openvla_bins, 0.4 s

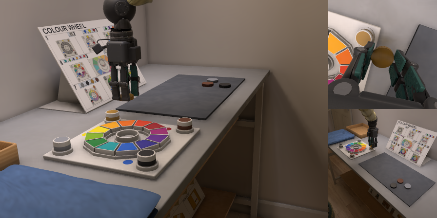R -109 -49 1024, 4 95 31, 41 -30 86, 42. Camera 343, -3 -95 -30

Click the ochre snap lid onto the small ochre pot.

103 143 104 128 128 128 74
